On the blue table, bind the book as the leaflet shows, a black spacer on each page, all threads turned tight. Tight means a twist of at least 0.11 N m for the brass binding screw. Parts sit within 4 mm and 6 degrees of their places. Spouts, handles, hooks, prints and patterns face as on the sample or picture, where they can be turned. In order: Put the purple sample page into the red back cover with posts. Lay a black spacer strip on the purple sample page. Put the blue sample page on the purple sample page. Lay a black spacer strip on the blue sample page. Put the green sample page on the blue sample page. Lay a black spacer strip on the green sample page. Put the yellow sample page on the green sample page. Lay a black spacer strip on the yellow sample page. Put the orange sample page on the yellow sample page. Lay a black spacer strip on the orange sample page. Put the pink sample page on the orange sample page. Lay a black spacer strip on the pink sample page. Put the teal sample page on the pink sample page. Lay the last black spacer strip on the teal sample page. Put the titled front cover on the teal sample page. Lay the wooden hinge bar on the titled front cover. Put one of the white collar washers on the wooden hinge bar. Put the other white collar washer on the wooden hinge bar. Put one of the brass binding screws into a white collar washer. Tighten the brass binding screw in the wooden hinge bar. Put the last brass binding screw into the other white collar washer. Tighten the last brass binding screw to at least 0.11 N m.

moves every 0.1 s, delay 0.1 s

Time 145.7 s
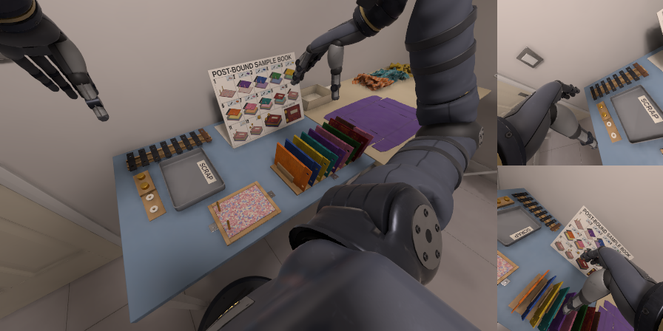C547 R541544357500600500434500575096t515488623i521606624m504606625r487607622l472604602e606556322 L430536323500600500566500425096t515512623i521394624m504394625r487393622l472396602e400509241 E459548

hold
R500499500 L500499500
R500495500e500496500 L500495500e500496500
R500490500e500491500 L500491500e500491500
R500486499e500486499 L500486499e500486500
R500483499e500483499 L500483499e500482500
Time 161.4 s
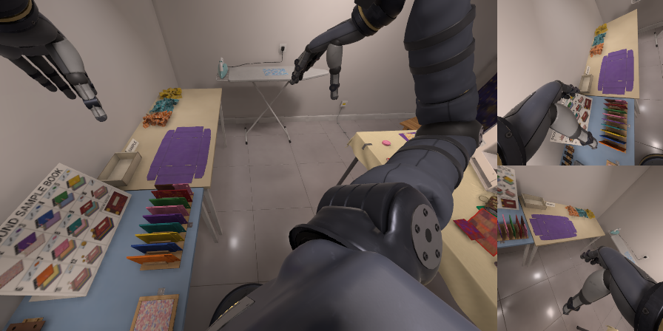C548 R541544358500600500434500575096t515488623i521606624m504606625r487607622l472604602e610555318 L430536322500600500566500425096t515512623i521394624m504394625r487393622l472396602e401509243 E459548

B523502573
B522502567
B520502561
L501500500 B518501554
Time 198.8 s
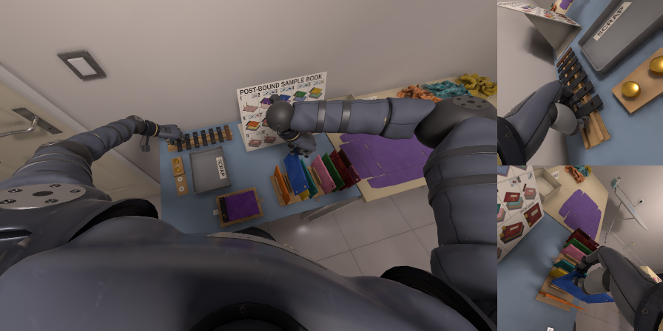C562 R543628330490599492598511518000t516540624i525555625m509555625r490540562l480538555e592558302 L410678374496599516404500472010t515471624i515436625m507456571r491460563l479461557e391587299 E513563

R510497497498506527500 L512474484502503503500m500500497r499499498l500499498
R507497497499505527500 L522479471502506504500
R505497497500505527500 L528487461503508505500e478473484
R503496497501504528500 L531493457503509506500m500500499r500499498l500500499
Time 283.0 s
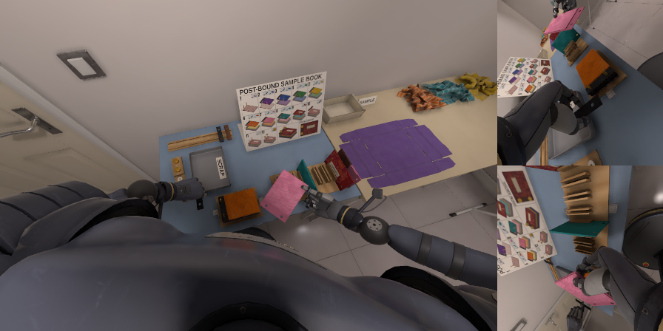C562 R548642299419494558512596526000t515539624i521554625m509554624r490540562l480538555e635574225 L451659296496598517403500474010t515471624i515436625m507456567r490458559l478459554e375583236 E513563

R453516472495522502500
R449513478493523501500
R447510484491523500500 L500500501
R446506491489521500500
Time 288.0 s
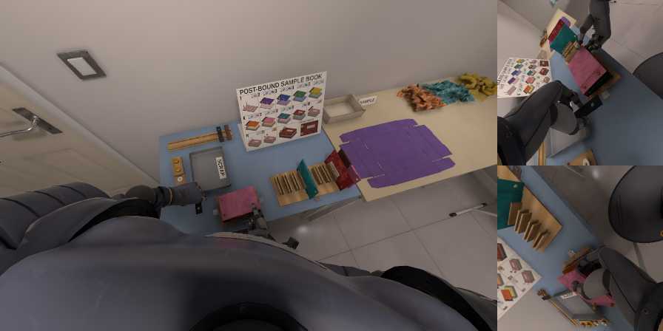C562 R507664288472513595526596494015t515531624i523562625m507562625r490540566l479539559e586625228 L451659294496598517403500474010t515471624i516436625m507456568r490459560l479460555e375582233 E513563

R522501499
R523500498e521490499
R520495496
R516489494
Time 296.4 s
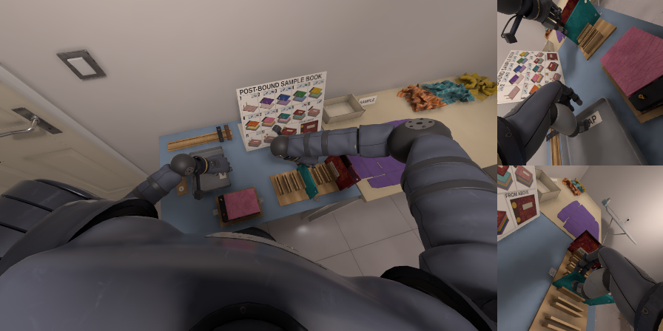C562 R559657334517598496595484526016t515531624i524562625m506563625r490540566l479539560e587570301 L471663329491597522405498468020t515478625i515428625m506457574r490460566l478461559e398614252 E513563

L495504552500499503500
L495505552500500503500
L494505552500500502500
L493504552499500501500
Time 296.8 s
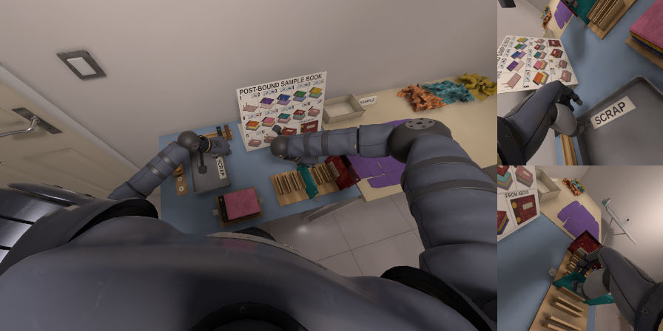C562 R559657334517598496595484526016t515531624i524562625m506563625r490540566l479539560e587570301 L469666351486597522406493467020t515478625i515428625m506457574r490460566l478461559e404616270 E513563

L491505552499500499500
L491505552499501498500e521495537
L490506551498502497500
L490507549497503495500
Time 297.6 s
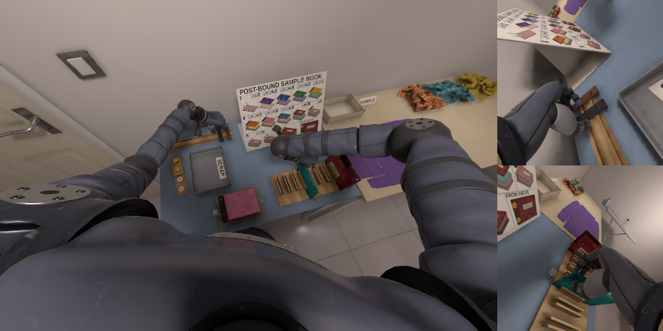C562 R559657334517598496595484526016t515531624i524562625m506563625r490540566l479539560e587570301 L461672389495599516404500472020t515478625i515428625m506457574r490460566l478461559e421609302 E513563

hold
L499500499
hold
Rt500504500i500495500m500495500 L499502500t501497500i500502500
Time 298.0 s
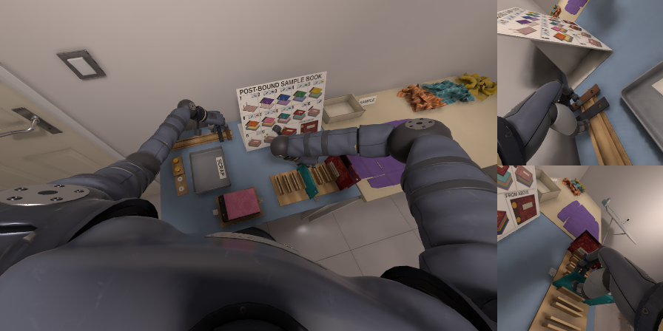C562 R559657334517598496595484526016t515531624i524562625m506563625r490540566l479539560e587570301 L461672390495599516404500472020t515478625i515428625m506457574r490460566l478461559e423608304 E513563

L499506499t501493499i500506499m500500498r500500498l501500498
Rt500504500i500494500m500495500 L500510497t500497500i499502500m500499500r499500500l501500500
Rt500503500i500494500m500495500 L500511498t500494499i500505499m500500498r500500498l500500499
Rt500503500i500494500m500495500 L500510499t500502500i500499500m500500501r500500501l500500501
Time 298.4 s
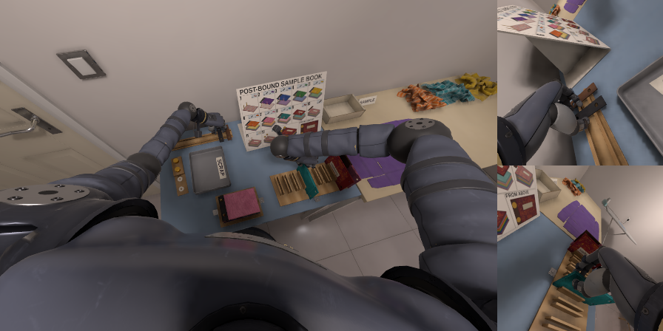C562 R559657334517598496595484526006t515536624i524556626m506557625r490540566l479539560e587570301 L461675390495599516404500472014t515473624i515431625m507456573r490460565l479461559e423608304 E513563

Rt500504500i500495499m500495500 L500509500t500503500
Rt500505499i499496499m500498499 L500507500
Rt502517493i497491496m499493496r500500498l500501498
Rt503528487i496486494m499488493r500500497l501500497
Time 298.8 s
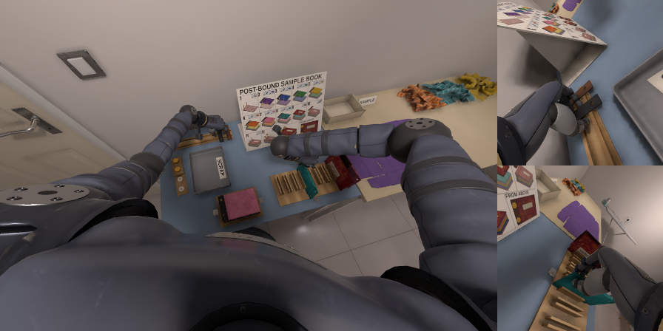C562 R559657334517598496595484526002t515536625i524553626m506554626r490540566l479539560e587570301 L461679390495599516404500472016t515475624i515431625m507457574r490460566l479461559e425609304 E513563

Rt504531485i496484493m499486492r500500497l501500497
Ri495483492r500500497l501501497
Rl501499497
Rt503531485
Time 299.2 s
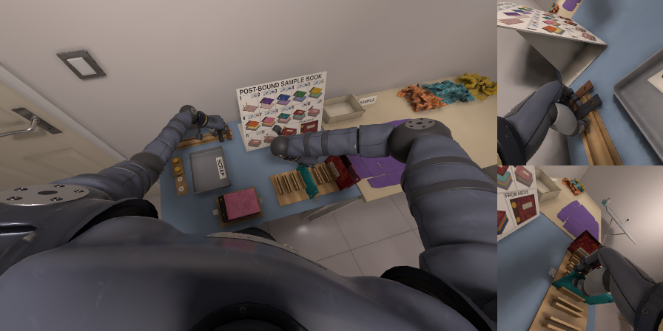C562 R559657334517598496595484526000t516537624i529551625m506553625r490540562l479540556e587570301 L461679390495599517404500472016t515475624i515431625m507457574r490460566l479461559e425609304 E513563

Ri491484492
hold
R500500500499499500500
Rt505530485i498483492
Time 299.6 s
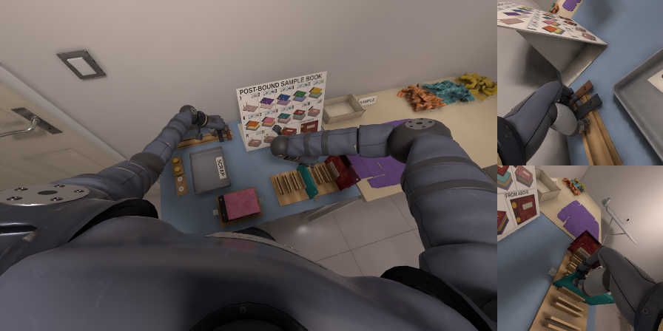C562 R559657334517598496595484526000t514538624i521553625m506553625r490540561l480538554e587570301 L461679390495599516404500472016t515475624i515431625m507457574r490460566l479461559e425609304 E513563

R500500500500500500500
hold
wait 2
R500486500 Lt500495500i500503500
R500471500
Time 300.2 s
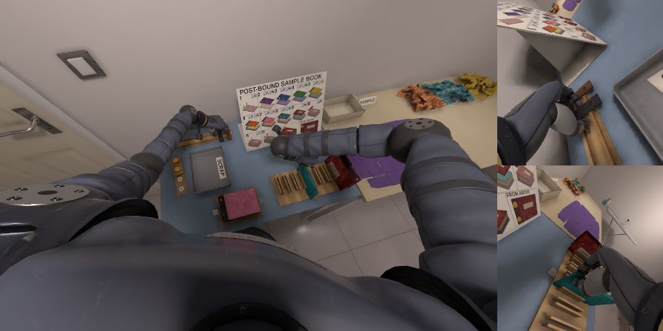C562 R559657334517598495595484526000t514538624i519553625m506553625r490540561l480538554e587570301 L461679390495599517404500472016t515475624i515431625m507457574r490460566l479461559e425609304 E513563

R501458500 Li500503500
R500451499e512469501 Lt500496500i500503500
R501450500500501502500e514468499 Lt500496500i500504500
R501455501500502506500e516467496 Lt500499500i500501500
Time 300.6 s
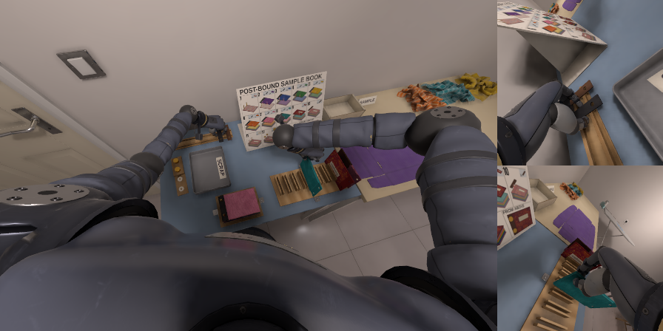C562 R559641334517598496595484526000t514538624i519553625m506553625r490540561l480538554e591561301 L461679390495599516404500472011t515471624i515433625m507457574r490460566l479461559e425609304 E513563

R505471501500505514500e523471490 Lt500496499i500505499m500500498r500500498l500499498
R508486501501508521500e532482482 L501499499m500500497r500500497l501500497
R510495500501509524500 L501489496t501493498i501506498m500500497r500500497l501500497
R510497500502509525500 L500478490i501506499m500500497r500500497l500500498
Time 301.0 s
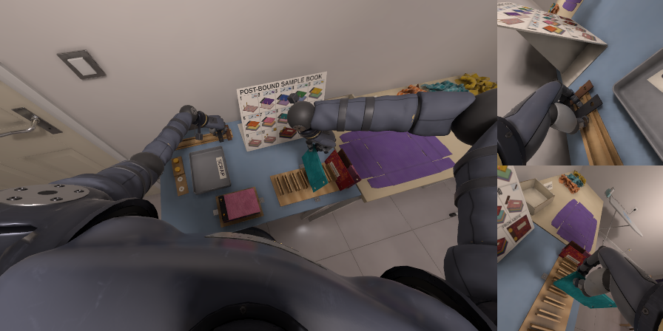C562 R560628335498600496598503519000t514538624i519553625m506553625r490540561l480538554e602549297 L461679390495599516404500472010t515470625i515434625m507457572r490460564l479461558e425609304 E513563

R508499499502508526500e538512466 L499476474m500500497r500500497l500499498
R506501499502508526500 L498482457t500494499m500500497
R505502497503507526500 L498487448501499501500
R505503496503507525500 L499492446501499503500t500495499m500499498r500499498l500499499
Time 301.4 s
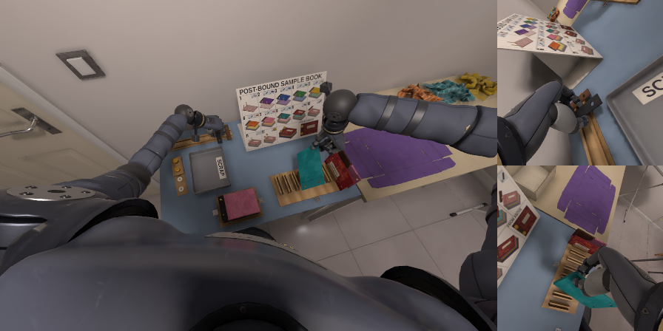C562 R562627335461592501592539508000t514538624i519553625m506553625r490540561l480538554e617553283 L461670379495598517404500472009t515469624i515434626m507456569r490460561l479460555e414612293 E513563

R505505495503507525500 L499494446500498505500
R504507494504507526500 L499495447501498506500
R503509491504507526500 L499495447501498505500e479498460
R502510488504507525500 L498495447500498504500e482497460
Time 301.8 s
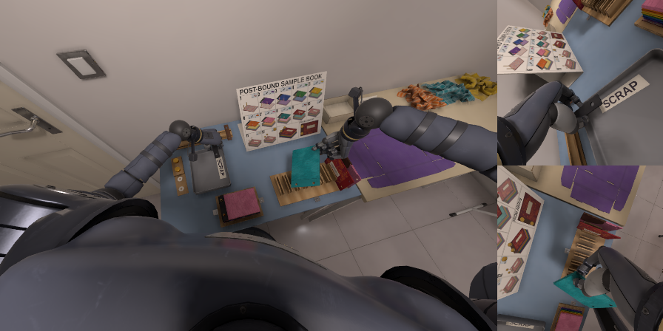C562 R563628333430571511571570502000t514538624i519553625m506553625r490540561l480538554e628559267 L460667356488597518405494469010t515470625i515435626m507455567r490459559l479459554e401613275 E513563

R501513485505508525500 L496496446500499503500e481493460
R500517480506509525500 L495496447e480489460
R497522474507510524500 L494495447499501499500e479485460
R494526468507511523500 L493494447499502497500
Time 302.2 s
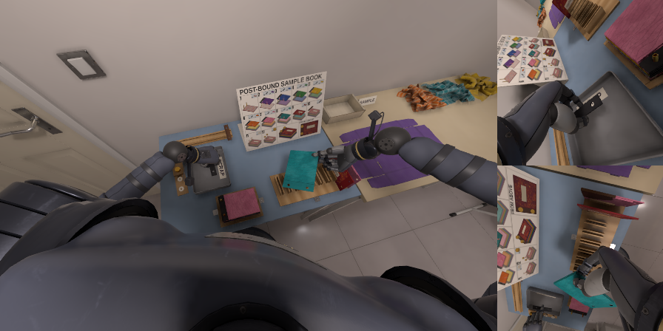C562 R562633328411539524541591501000t514538624i519553625m506553625r490540561l480538554e634565250 L458665333483597519406490467010t515470625i515435626m507455567r490459559l479459554e393610258 E513563

R488528462507513521500 L492493448498503494500
R483528459507514518500 L491492450498504493500
R481524461505514513500 L491492457498504494500
R480520467504513509500 L491493463e485470475
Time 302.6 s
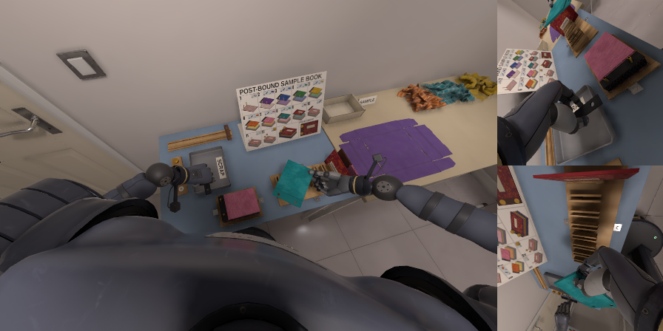C562 R558643313410507543511599506000t514538624i519553625m506553625r490540561l480538554e635572235 L455662311491598518404497471010t515470625i515435626m507455567r490459559l479459554e382597242 E513563

R478517470504512507500 L491494468499501498500e490474475
R471517466503515505500e491522487 L492497473
R464515463502518504500e489525496 L493500480
R457512465501520502500 L495501489
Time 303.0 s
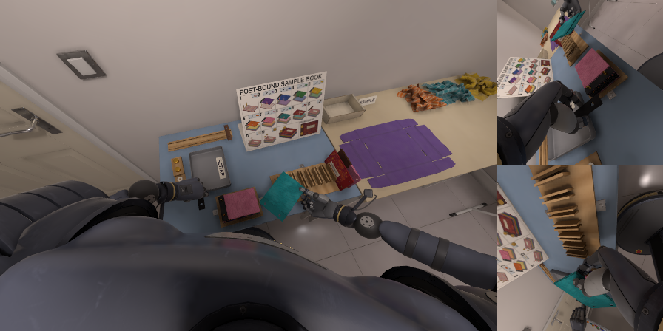C562 R546652298423494563502599511000t514538624i519553625m506553625r490540561l480538554e631583226 L452659295496598517404500474010t515470625i515435626m507455567r490459559l479459554e376584230 E513563

R452507471499522499500
R449502478496522496500
R447497485494522495500
R447493494492520494500
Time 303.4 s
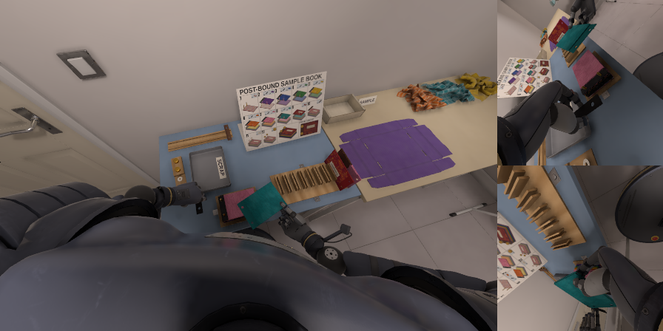C562 R529654288443496582506599509000t514538624i519553625m506553625r490540561l480538554e622598227 L451659294496598517404500474010t515470625i515435626m507455567r490459559l479459554e376583230 E513563

R451491501491517494500e436551511
R462495505491512494500
R475500506493507496500
R489501504496503498500
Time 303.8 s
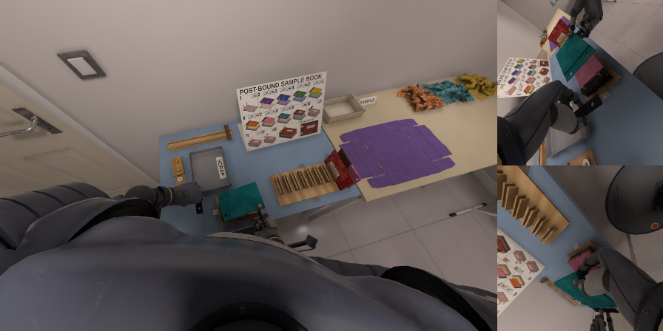C562 R510652287465511593515599494000t514538624i519553625m506553625r490540561l480538554e597620231 L451659294496598517404500474010t515470625i515435626m507455567r490459559l479459554e377583230 E513563

hold
R501500500
hold
R500502501501500500500
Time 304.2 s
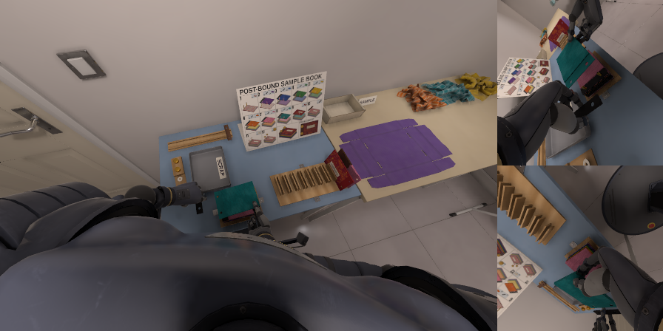C562 R507652288467515593517598490000t514538624i519553625m506553625r490540561l480538554e591622232 L451659294496598517404500474010t515470625i515435626m507455567r490459559l479459554e376583230 E513563

R501510500503501498500
R502517500504501497500
R501518500504501498500
R501516500503501498500
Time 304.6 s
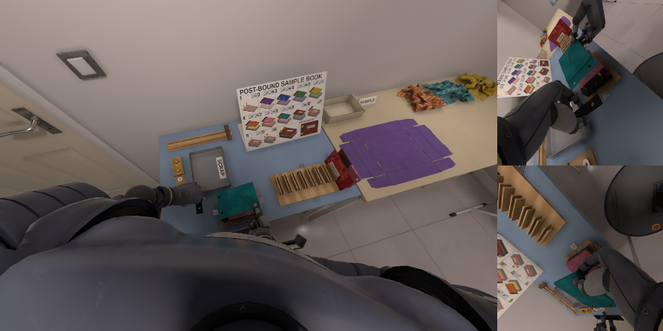C562 R507656288468513594519598493000t514538624i519553625m506553625r490540561l480538554e591623230 L451659294496598517404500474010t515470625i515435626m507455567r490459559l479459554e377583230 E513563

R501513499e498501501
R500510500e499500503
hold
hold
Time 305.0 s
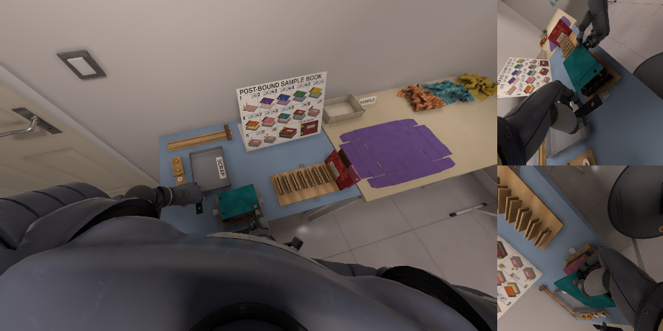C562 R507662288470511595521598496000t514538624i519553625m506553625r490540561l480538554e590623230 L451659294496598517404500474010t515470625i515435626m507455567r490459559l479459554e377583230 E513563

R501500499
R501501499
R500502499500501500500
R500503499
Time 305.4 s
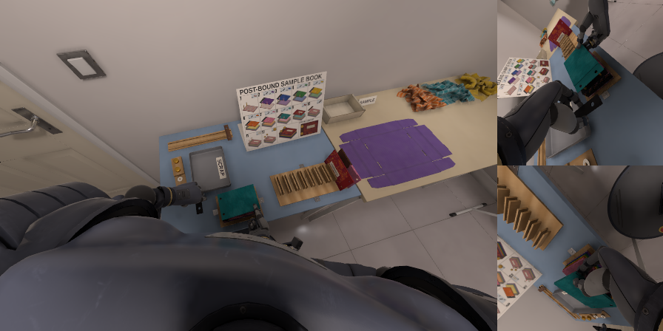C562 R507662288469511595521598496000t514538624i519553625m506553625r490540561l480538554e590623230 L451659294496598517404500474010t515470625i515435626m507455567r490459559l479459554e377583230 E513563

R500503500
R501503500 L500500500
R501502500
R501500500500500498500
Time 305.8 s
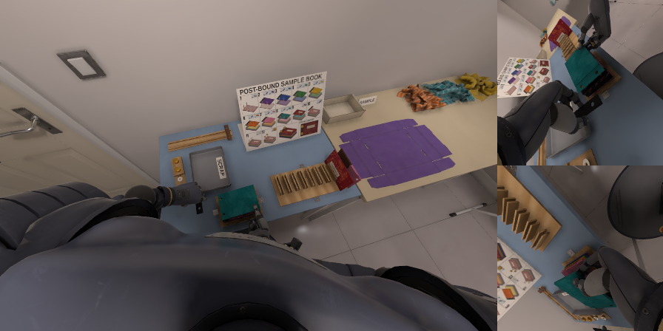C562 R508664288470511595521598495000t514538624i519553625m506553625r490540561l480538554e589623230 L451659294496598517404500474010t515470625i515435626m507455567r490459559l479459554e377583230 E513563

R500499500501500496500
R499498500501500496500
R498498499501500496500
R498498499501500495500
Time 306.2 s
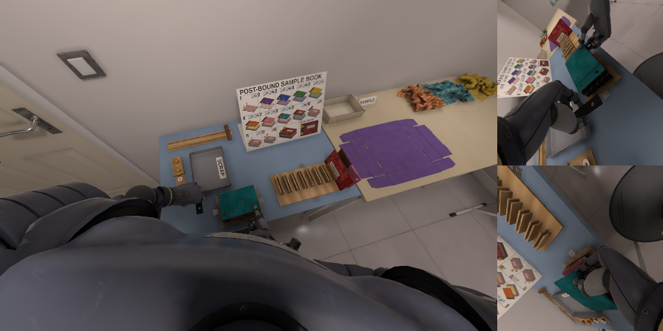C562 R508664288471511595525597496000t515538624i519553626m506552624r490540561l480538554e588624230 L451659294496598517404500474010t515470625i515435626m507455567r490459559l479459554e377583230 E513563

R499499499501500496500
hold
R499500500500500499500
hold
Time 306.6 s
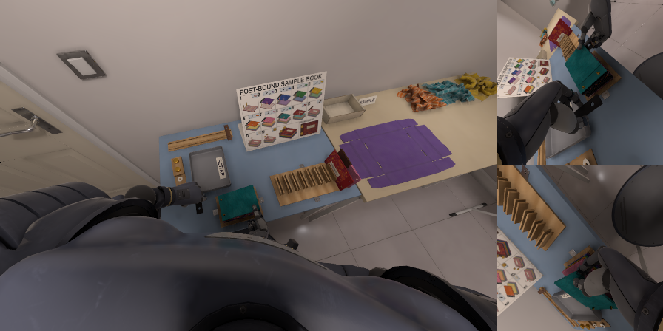C562 R507663287471512595530595497000t515538624i519553626m506553624r490540561l480538554e586625230 L451659294496598517404500474010t515470625i515435626m507455567r490459559l479459554e377583230 E513563

hold
Rt503523490i501487495m499490495l500499500
Rt501508497i500495498m500497498l500499500
Rt500499500i499501500m500501500l500501500
Rt500498500i499502500m500502500l500501500
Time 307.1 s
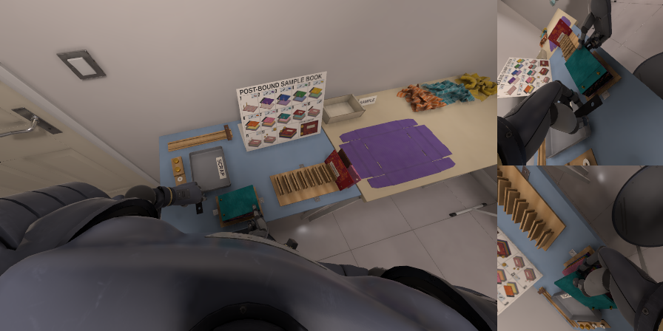C562 R507663287471512595531595497001t515538624i520554626m506553625r490540561l479537554e586625230 L451659294496598517404500474010t515470625i515435626m507455567r490459559l479459554e377583230 E513563

Rt500497500i499503500m500503500
Rt500497500i499504500m500504500
Rt500495500i501507500m500506500r500500502l501500502
Rt500497501i502505500m500505501
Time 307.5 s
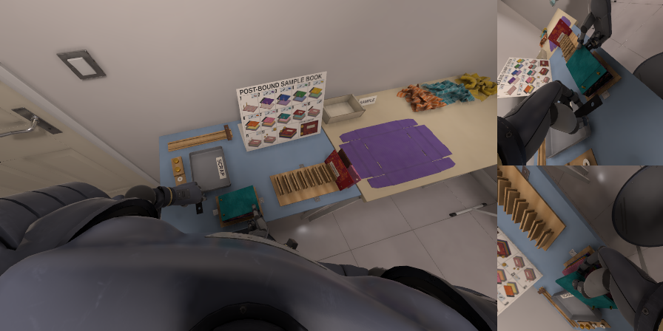C562 R507663287471512595530595497008t515534624i518557626m506556625r490540561l479538554e586625230 L451659294496598517404500474010t515470625i515435626m507455567r490459559l479459554e377583230 E513563

Ri503503500m500504501r500500502
Rm500504501r500500502l500500502
R502500500i503501500m501505501r500500502
R510501500r500500502
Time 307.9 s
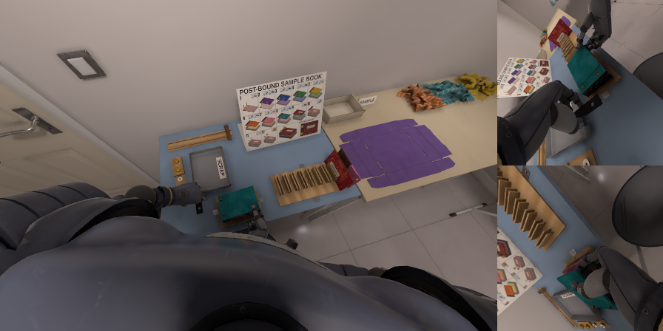C562 R507663288471512595530595497015t514531625i521562626m506559625r490540564l479538557e586625230 L451659294496598517404500474010t515470625i515435626m507455567r490459559l479459554e377583230 E513563

R519501499m501505501l500500501
R523501499e521491500
R523499498l500501501e521490500
R520494496m499499500e519490497
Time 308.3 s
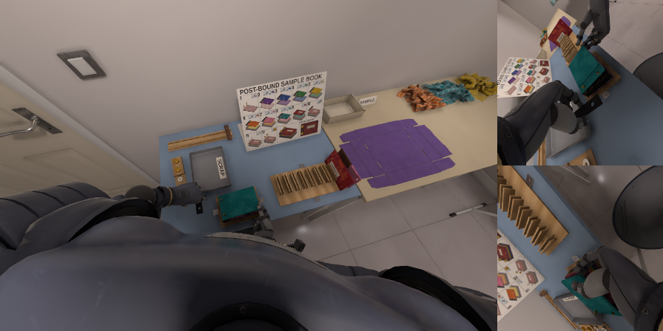C562 R513663287471512595530595497018t515531625i523563626m507564626r490540565l479538558e592622229 L451659294496598517404500474010t515470625i515435626m507455567r490459559l479459554e377583230 E513563

R516489494501500500500m499498500l500501501
R512484494502497499500
R513483497504493498500
R525490503507487496500
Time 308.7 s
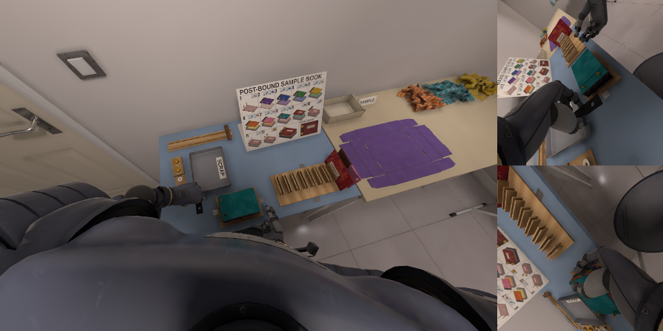C562 R520659285470511595531595499017t515531625i523563626m506563626r490540566l478539559e600618228 L451659294496598517404500474010t515470625i515435626m507455567r490459559l479459554e377583230 E513563

R539498509508481496500 L502499500
R549504514507478497500e556446506 L511494498
R554507517504478499500 L521488496499500500500
R555508522501479500500 L528487495
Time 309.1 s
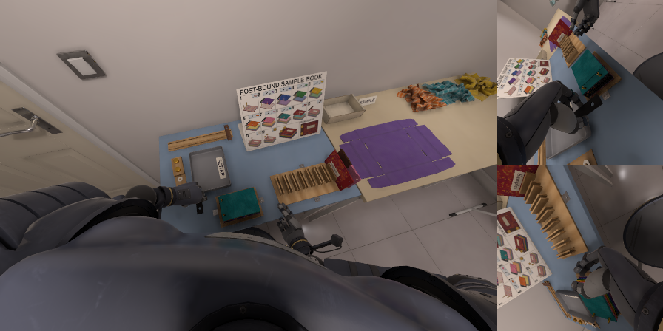C562 R534657288447504585534593517017t515531625i523563626m506563626r490540566l478539559e619602229 L453658293496598517404500474010t515470625i515435626m507455567r490459559l479459554e378585229 E513563

R552505526498480501500 L531489494
R548500531494481501500 L534493494500500499500
R544496535491482501500 L533496494
R537491538490484500500 L527502496
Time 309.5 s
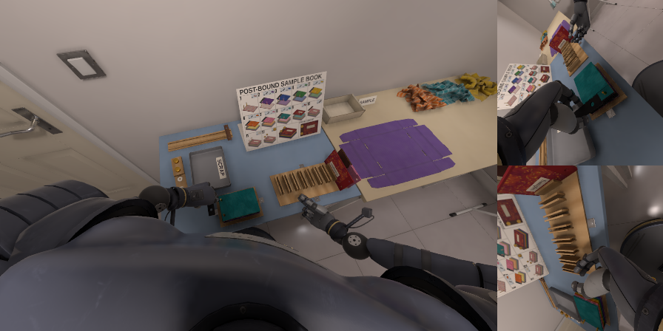C562 R556659299425505566527594523017t515531625i523563626m506563626r490540566l478539559e632581229 L466654291496599516404500474010t515470625i515435626m507455567r490459559l479459554e386596227 E513563

R531487538489485499500 L519508497
R522482537489486497500e505475532 L510508498
R515480534489488494500e503477531 L503503499
R511479532490489491500
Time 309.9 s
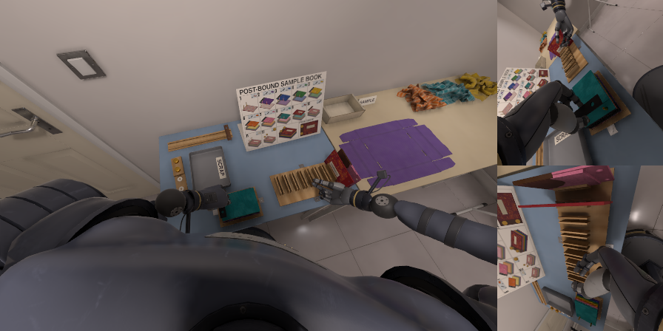C562 R569654314413515546524596514017t515531625i523563626m506563626r490540566l478539559e635570237 L474656290496599516404500474010t515470625i515435626m507455567r490459559l479459554e393604225 E513563

R510477532490488487500
R510474532490487482500 L500500500
R510475530492488478500
R510479526494489475500
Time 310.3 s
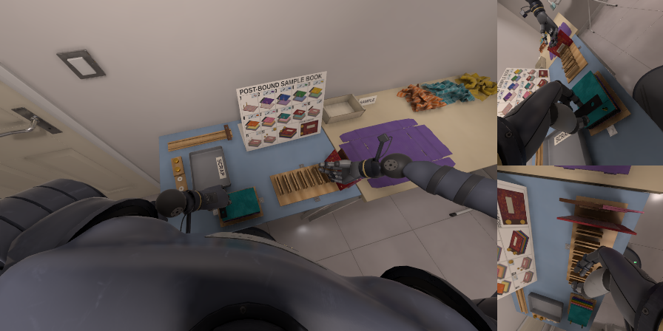C562 R574645327411537527540591505017t515531625i523563626m506563626r490540566l478539559e635560251 L475656289496599516404501474010t515470625i515435626m507455567r490459559l479459554e394604225 E513563

R510484521496490474500
R510486518498490474500e487480532
R511490516499491474500e486480530
R513493516500491474500e485484529
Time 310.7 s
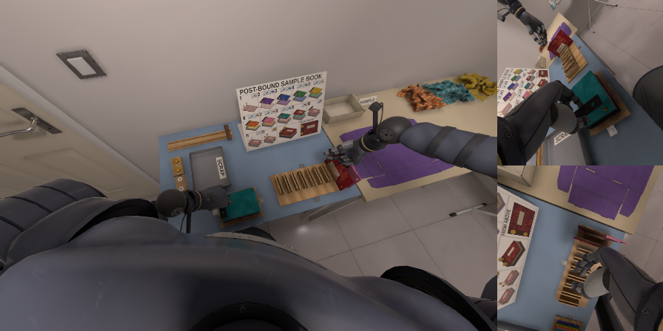C562 R580638336429569511570571508017t515531625i523563626m506563626r490540566l478539559e631552264 L475656289496599516404501474010t515470625i515435626m507455567r490459559l479459554e394604225 E513563

R514496515500492473500e483487528
R514497514499493473500e481488528
R513500512499493473500e479492528
R513504509498494473500e478499527
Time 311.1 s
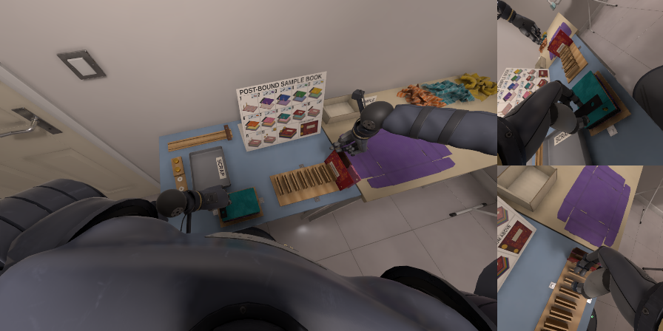C562 R587637342460592504591538518017t515531625i523563626m506563626r490540566l478539559e623545276 L475656289496599516404501474010t515470625i515435626m507455567r490459559l479459554e394604225 E513563

R512509507497495473500e477511527
R510515505496496474500e476519525 Le500497499
R506519503496497478500e477525521
R503519501496498484500e480522516
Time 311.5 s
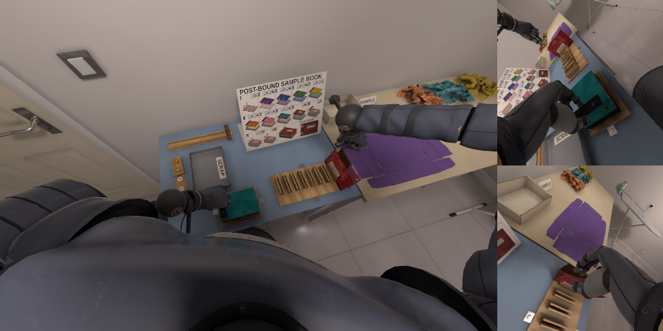C562 R594640346499600499597502525017t515531625i523563626m506563626r490540566l478539559e614549288 L475656289496599516404501474010t515470625i515435626m507455567r490459559l479459554e394604225 E513563

R501513500497499490500
R500506500
hold
R500500499
